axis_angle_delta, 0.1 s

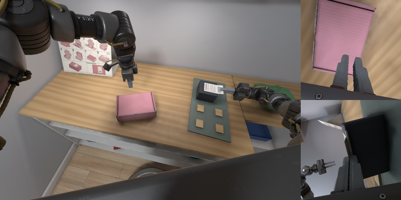R 537 -550 90, 49 86 -17, -8 -15 -99, 0. L 575 14 202, 0 0 -100, 100 -3 0, 10. Head -10 53. Camera 123 -13 647, 59 -10 -80, -17 -98 0

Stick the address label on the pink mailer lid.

right position: -0.1 -0.1 0.7; rotation: 0.76 -0.44 0.48 0.6; gripper: 0.0
left position: 0.0 0.0 0.0; rotation: -0.67 0.73 -0.15 0.1
